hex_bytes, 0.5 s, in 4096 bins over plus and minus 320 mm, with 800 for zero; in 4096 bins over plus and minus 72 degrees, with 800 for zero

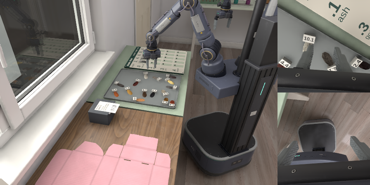R 627 574 1679, 0 100 0, 94 0 35, 110. L 85 746 1375, 0 100 1, 98 0 20, 42. Base. Camera 815, 0 58 82, 100 0 0

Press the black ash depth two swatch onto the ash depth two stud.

800800800800800800000457787806807807A8E9D4800800800
